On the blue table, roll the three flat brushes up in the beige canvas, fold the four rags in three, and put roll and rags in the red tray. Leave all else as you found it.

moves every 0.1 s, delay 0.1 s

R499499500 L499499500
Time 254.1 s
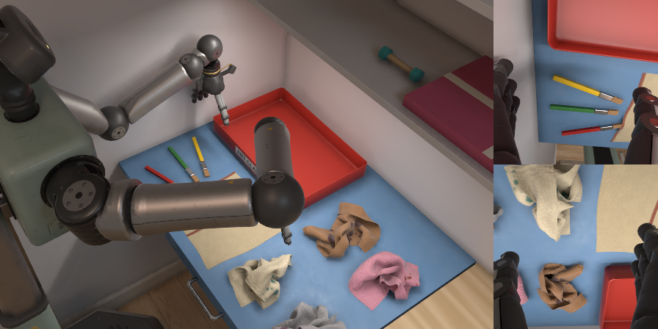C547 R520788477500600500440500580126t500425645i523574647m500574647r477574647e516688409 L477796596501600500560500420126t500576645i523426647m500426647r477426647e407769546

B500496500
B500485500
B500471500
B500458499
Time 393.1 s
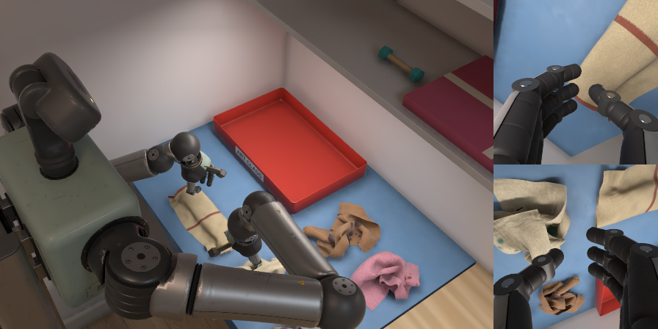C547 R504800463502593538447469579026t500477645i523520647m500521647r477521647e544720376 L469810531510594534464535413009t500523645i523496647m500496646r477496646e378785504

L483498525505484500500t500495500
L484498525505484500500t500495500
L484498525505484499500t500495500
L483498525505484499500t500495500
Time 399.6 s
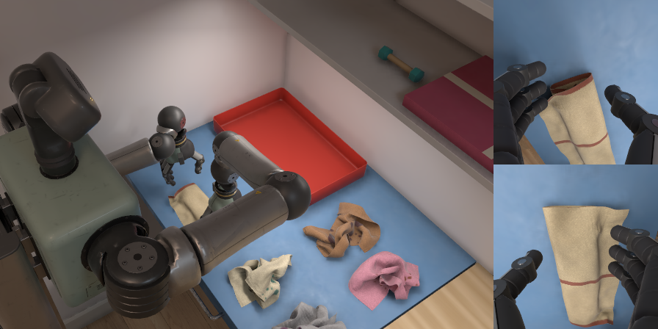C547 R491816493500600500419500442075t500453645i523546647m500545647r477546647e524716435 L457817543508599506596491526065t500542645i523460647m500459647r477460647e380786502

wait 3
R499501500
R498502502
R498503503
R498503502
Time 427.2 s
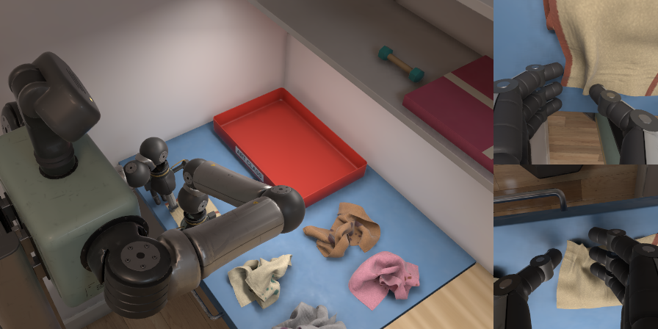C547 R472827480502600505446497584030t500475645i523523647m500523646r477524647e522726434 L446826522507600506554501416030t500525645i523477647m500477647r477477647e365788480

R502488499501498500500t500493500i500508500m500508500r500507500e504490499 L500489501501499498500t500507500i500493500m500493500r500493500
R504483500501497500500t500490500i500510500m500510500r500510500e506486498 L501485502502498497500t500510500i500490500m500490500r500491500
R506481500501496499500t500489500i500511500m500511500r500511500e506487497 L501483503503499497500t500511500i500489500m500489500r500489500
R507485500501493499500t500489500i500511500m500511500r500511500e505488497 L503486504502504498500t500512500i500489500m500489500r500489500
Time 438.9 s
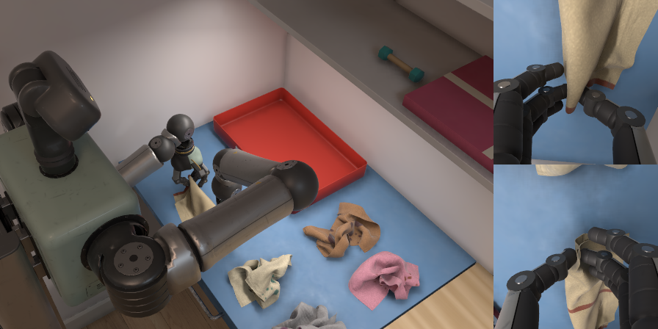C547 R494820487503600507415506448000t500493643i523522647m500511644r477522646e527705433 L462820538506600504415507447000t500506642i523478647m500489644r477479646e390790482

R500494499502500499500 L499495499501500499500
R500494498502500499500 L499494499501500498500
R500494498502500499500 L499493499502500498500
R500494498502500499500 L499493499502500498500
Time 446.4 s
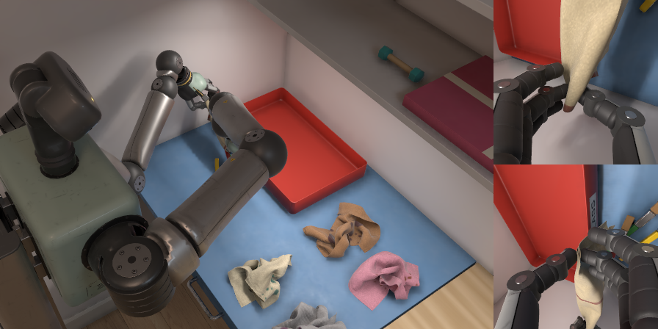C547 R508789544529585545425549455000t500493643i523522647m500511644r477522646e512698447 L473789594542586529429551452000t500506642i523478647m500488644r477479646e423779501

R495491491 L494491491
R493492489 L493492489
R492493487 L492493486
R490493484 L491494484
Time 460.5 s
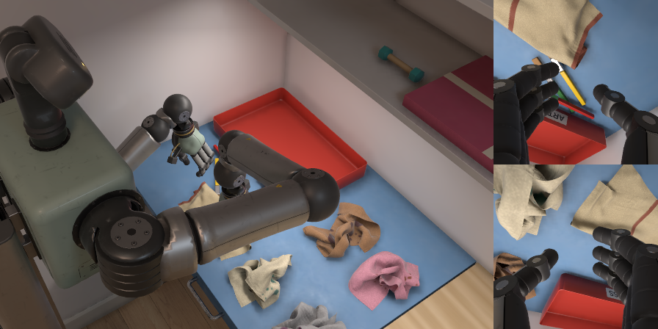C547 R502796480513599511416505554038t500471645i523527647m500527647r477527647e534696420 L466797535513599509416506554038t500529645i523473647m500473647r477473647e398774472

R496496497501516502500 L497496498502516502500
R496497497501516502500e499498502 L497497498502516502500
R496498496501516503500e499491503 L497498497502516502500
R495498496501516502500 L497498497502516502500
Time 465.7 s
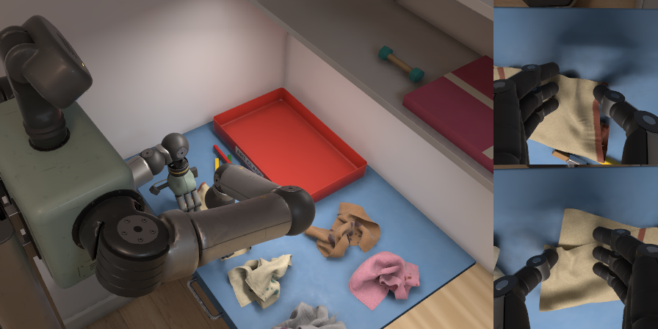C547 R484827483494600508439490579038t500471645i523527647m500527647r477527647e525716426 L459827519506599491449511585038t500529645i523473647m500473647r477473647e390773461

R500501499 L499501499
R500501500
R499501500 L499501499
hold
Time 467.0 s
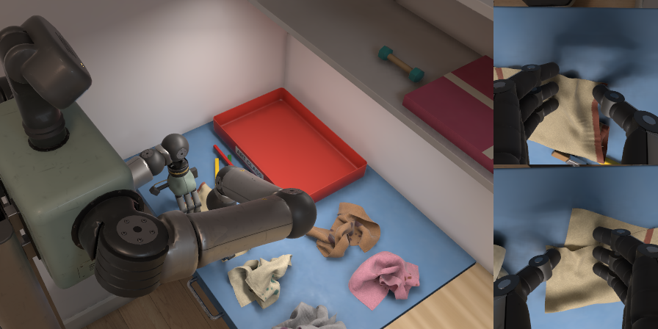C547 R486828481495600508439490579035t500474645i523527647m500527647r477527647e526717424 L458828519506599491449510585038t500528645i523473647m500473647r477473647e390773461

R503502494t500495501
R503502494
R502502495t500494501 L499502499
R501502496t500494501
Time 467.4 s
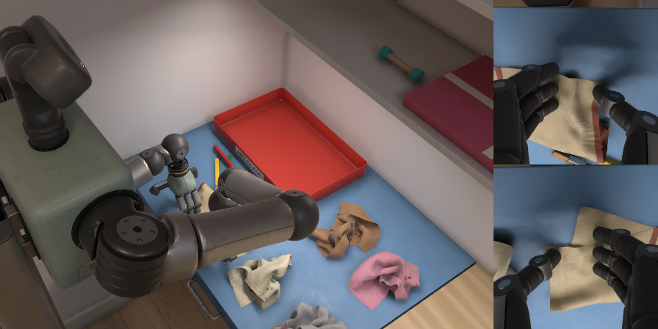C547 R487828479495600508439490579035t500474645i523527647m500527647r477527647e528716422 L458828519506599491449510585038t500528645i523473647m500473647r477473647e390773461

Rt500494501 Lt500501501
Rt500494501
Rt500494501
R500502498t500500501i500497500m500497500r500497500
R501501497t500502500i500498500m500498500r500498500 L499501499
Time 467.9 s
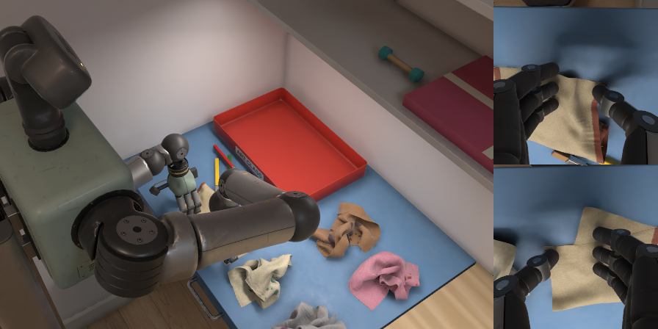C547 R487828479495600508439490579036t500472645i523527647m500526647r477526647e528716422 L458828519506599491449510585037t500528645i523473647m500473647r477473647e390773461

R502501496t500499500i500499500m500499500r500499500
R501502496t500502500i500498500m500499500r500498500
R501501496t500504499i500497499m500497499r500497499 Lt500502501
R501501496t500498501i500499500m500499500r500499500
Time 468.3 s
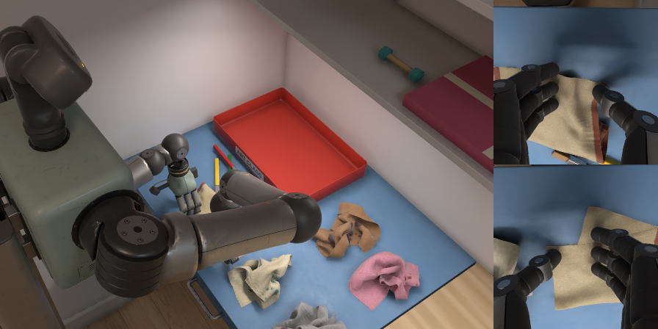C547 R488828478495600508439490579030t500476644i523524647m500524647r477524647e528716421 L458827519506599491449510585038t500528645i523473647m500473647r477473647e390773461

R501501497t500498501
R501501497 L499502499
R501502497 Lt500502500
Rt500497502i500499500
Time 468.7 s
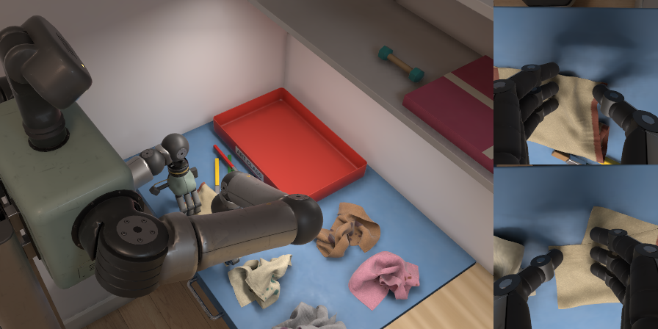C547 R489828477494600508439490579029t500477644i523524647m500524647r477524647e529716420 L459827519506599491449510585038t500528645i523473647m500473647r477473647e390773461

hold
Rt500495502
hold
Rt500494502 L499502499500500500500
L499502499501500501500
R500503499499500500500t500493502 L499503499502500502500
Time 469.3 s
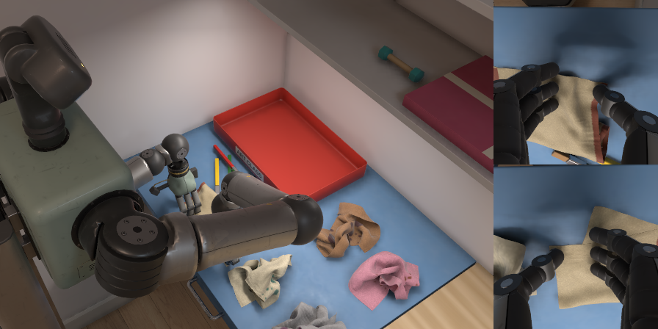C547 R489828477495600508439490579029t500477644i523523647m500524647r477524647e529716420 L459828519505600492449510585038t500529645i523473647m500473647r477473647e389773462

Rt500493502 L499503499502500502500
R500503498499500499500t500492502 L499503500502500501500
R500503498498500499500 L499503500502500501500
Rt500492503 L499502499501500501500t500503501
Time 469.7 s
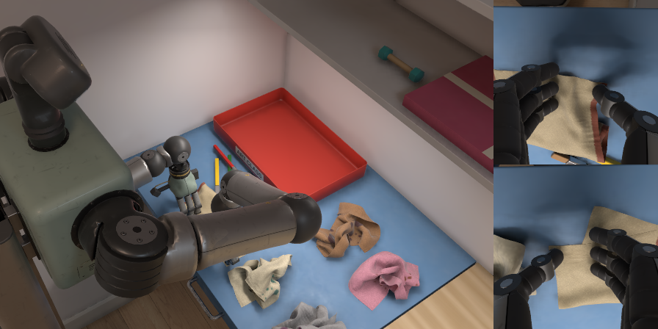C547 R489828477496600506439492579029t500477644i523523647m500524647r477524647e528716422 L459828519503600496449505586037t500528644i523473647m500473647r477473647e386774465

L499502499500500501500
Rt500492502
hold
Lt500504502
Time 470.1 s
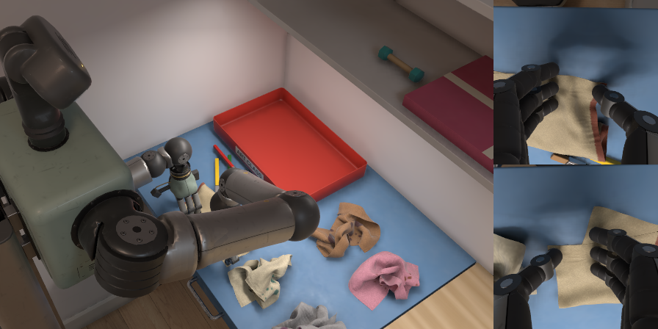C547 R489828477496600505439493579031t500475645i523523647m500524647r477524647e528716422 L459828519502600497449503586037t500528645i523473647m500473647r477473647e385774466

R500503498t500500501i500497500m500497500r500497500 Lt500500501i500503500m500503500r500503500
Rt500505500i500495500m500495500r500495500 Lt500496501i500505500m500506500r500505500
R499503499t500505500i500495500m500495500r500495500 L500503498t500495500i500505500r500506500
R498502501t500505500i500495500m500495500r500495500 Lt500495500i500505500m500506500r500506500
Rt500505500i500495500m500495500r500495500 L500503497t500495500i500505500m500506500r500506500
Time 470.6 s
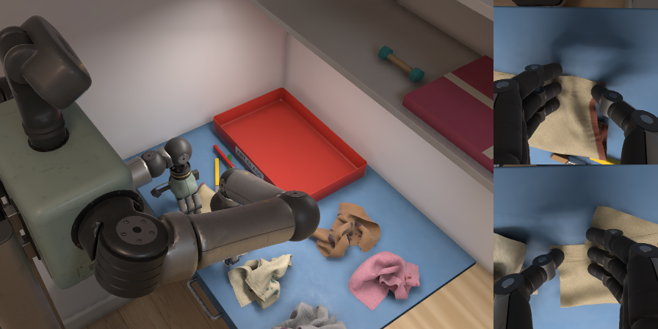C547 R489828477496600505439494579022t500479645i523519647m500519647r477519647e527716423 L459828519502600497449503586030t500525645i523478647m500478647r477477647e385774466

R498502501t500504500i500495500m500495500r500495500 L500502497t500495500i500505500m500506500r500506500
R497502501t500504501i500495500m500495500r500495500 L500502497t500495500i500505500m500506500r500506500
R497502501t500503501i500495500m500495500r500495500 Lt500495500i500506500m500506500r500506500
R497502501t500503501i500495500m500495500r500494500 L500503497t500496500i500506500m500506500r500506500
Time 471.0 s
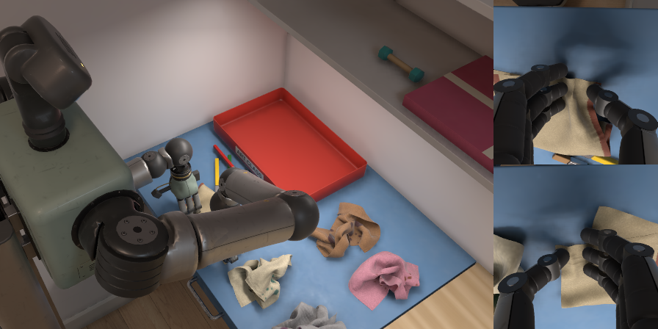C547 R488828478496600505439493579011t500485644i523513647m500514647r477514647e527716423 L459828518502600497449504586017t500520645i523484647m500485647r477483647e385774466

R498502501t500504501i500495500m500494500r500494500 Lt500496501i500506500m500506500r500506500
R498502501t500504501i500495500m500494500r500494500 L500502498t500496501i500506500m500506500r500506500
R498502501t500504501i500494500m500494500r500494500 L500503498t500496501i500506500m500506500r500506500
R498503501t500504501i500494500m500494500r500494500 L500503497t500495500i500506500m500506500r500506500
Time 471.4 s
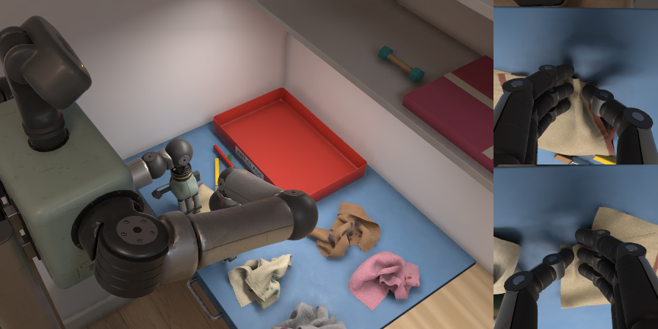C547 R488828478496600505439493579000t500490645i523507647m500507647r477508647e527717424 L460828517502600497449504586006t500515645i523491647m500492647r477489647e385774466

R498503501t500505500i500494499m500494499r500493499 Lt500495500i500506500m500506500r500506500
R498503500t500501500i500498499m500496499r500497499 L499503498t500495500i500506499m500506499r500506499
R498503500t500504498i500498499m500495498r500496498 L499503498t500497500i500505499r500507499
R498502501t500507497i500497499m500493497r500496498 L499503498t500498499i500501499m500504498r500502499
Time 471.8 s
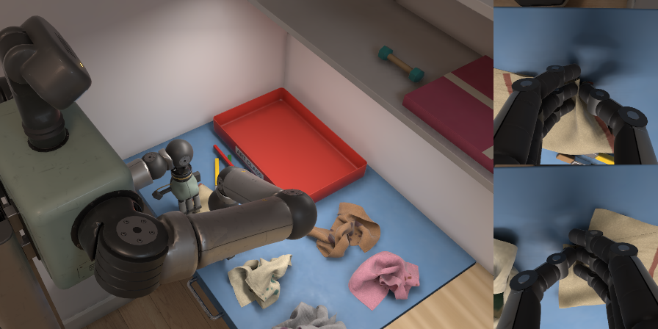C547 R488828479496600505439493579000t500492645i523502646m500506648r477502647e526717424 L460828517502600497449504586000t500512646i523498647m500495648r477495647e385774466

R498502501t500509497i500496499m500492497 L500503497t500494498i500502499m500506498r500502499
R498502501t500508497i500497499 Lt500491496i500503499m500508497r500503498
Lt500490496
hold
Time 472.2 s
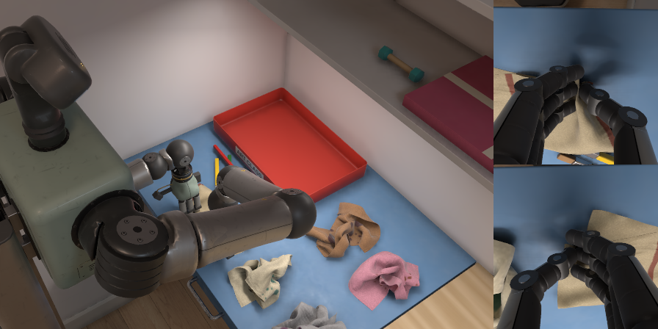C547 R487828480496600505439493579000t500494645i523498645m500506648r477499645e526717424 L460828516502600497449504586000t500512645i523501646m500495648r477498646e385774466

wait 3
Rt500509495i500499499r500498499 Lt500489495i500501499m500509496r500502499
Rt500514493i500497498m500489495r500496498 Lt500484493i500504498m500511495r500504498
Ri500496498m500488495r500496498 Lm500512495
R499503499t500514493 Lt500484493r500503499
hold
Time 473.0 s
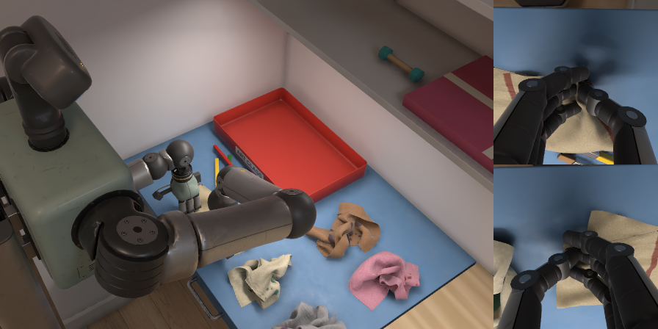C547 R487828480496600506439493579000t500495644i523495643m500507648r477496644e526717424 L460828516502600497449504586000t500511645i523505644m500495648r477502644e385774466

hold
Rt500510494i500503501m500490496r500501500
R500503498t500498498i500514503m500501498r500512502
R500503497t500483501i500526504m500512499r500523503
R501502496t500479501i500521502m500517499r500519501
R501501496t500479502i500519501m500519500r500519501
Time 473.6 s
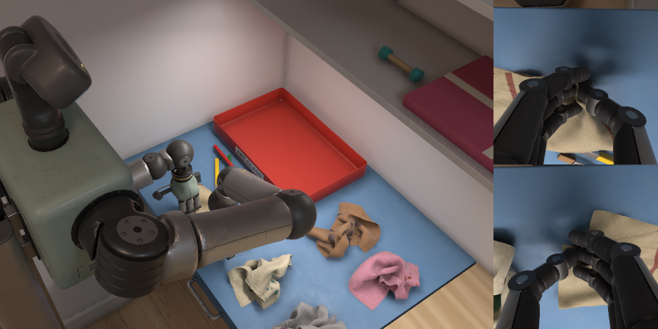C547 R487829479495600506439493579004t500490643i523511646m500512646r477510646e526717424 L460828516502600497449504586000t500511645i523505643m500494648r477503644e385774466

R502501496t500481502m500514500r500513501
R502502496t500484501m500505500r500507500
R502502496t500486501m500499500r500503500
R502502496m500498500
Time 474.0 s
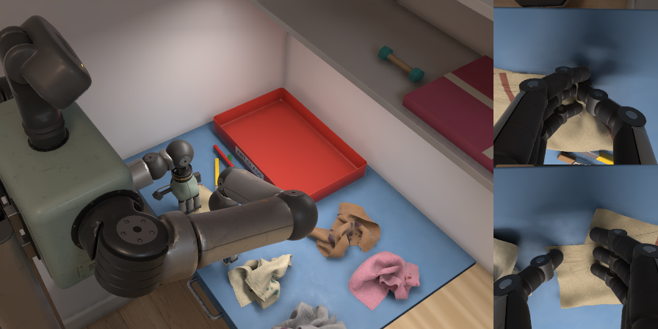C547 R488828478496600505439493579035t500475643i523525647m500527646r477525646e527717423 L460828516502600496449504586000t500511645i523505643m500494648r477503644e385774466

R502502495t500493502i500499500m500499500r500499500
R502502495t500504500i500496499m500498499r500497499
R502502495t500511498i500493498m500495498r500494498
R502502496t500513497i500492498m500494498r500493498
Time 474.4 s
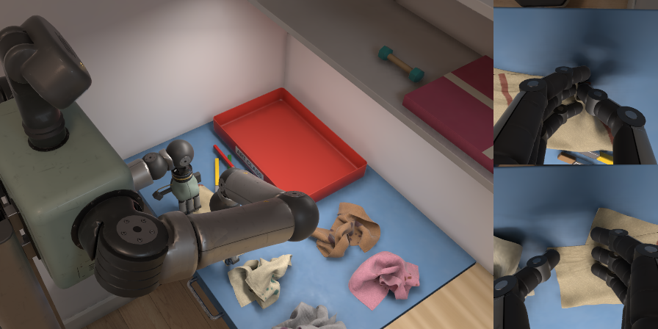C547 R489829477496600505439493579031t500476643i523523646m500525646r477523646e527717422 L460828516502600496449504586000t500510645i523505643m500494648r477503644e385774466

Rt500508498m500495499r500495499
R499500499t500502500i500498500m500498500r500497500
Rt500498502m500499501r500499501
Rt500496502i500501501m500501501r500500501
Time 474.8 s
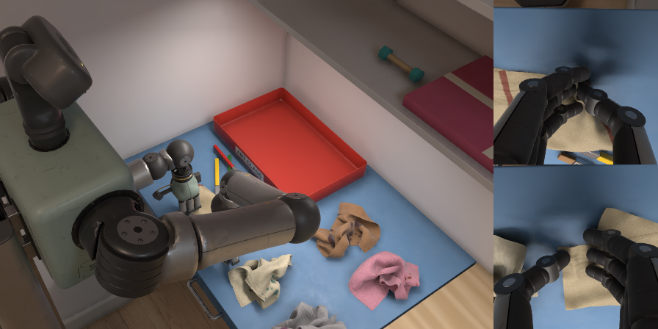C547 R489829477496600505439493579018t500484641i523517645m500520645r477518645e528717422 L460828516502600496449504586000t500510645i523505643m500494648r477503644e385774466

R499500500499500499500t500495502i500501501m500501501r500501501
R500502499498499498500t500496502
R499503499498499498500t500496502m500501501r500501501
R499503499498500498500t500496502
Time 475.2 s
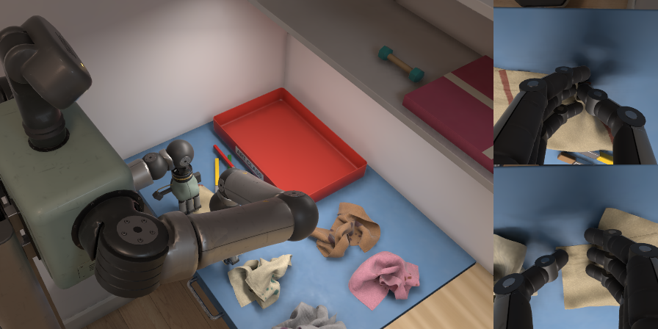C547 R489829477498600503438496579019t500482642i523518646m500520645r477518645e527717424 L460828516502600496449504586000t500510645i523505643m500494648r477503644e385774466

R500504499498500498500t500496502
R500504499498500499500
R500503498
Ri500500501
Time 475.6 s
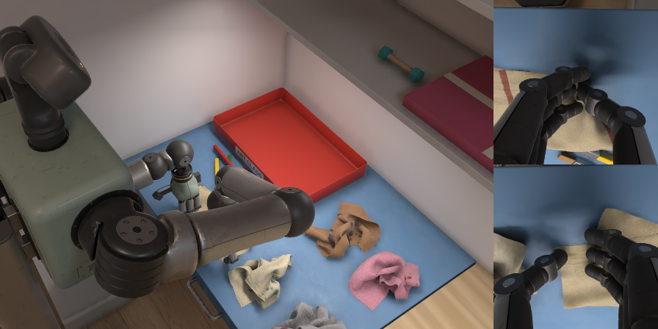C547 R489829477499600502438498579020t500481643i523518646m500519645r477517645e525717425 L460828516502600496449504586000t500510645i523505643m500494648r477503644e385774466

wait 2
R500503498500500500500t500496502i500501500
R500502498501500501500t500494502i500503500m500504501r500505501
R500501499t500492502i500506500m500506501r500507501
R500501500501500502500i500506500m500506501r500508501
